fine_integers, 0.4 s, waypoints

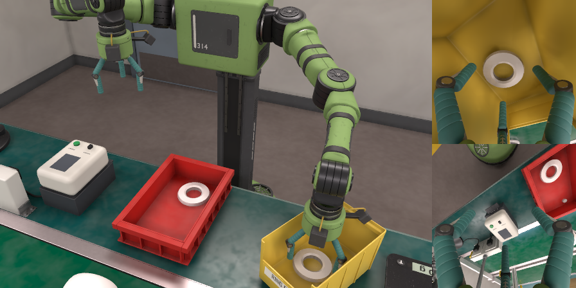R 440 -134 291, 0 0 -100, 0 100 0, 102. L 583 438 46, 1 0 -100, 50 87 0, 102. Camera 1190 450 760, -75 -31 -58, -39 92 0
44043,-13375,29087,-6,-31410,2,10194,58315,43795,4574,8144,30276,17,10200

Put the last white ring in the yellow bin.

44017,-13378,29126,-8,-31416,6,10200,57644,41558,14475,8925,30098,-28,10200
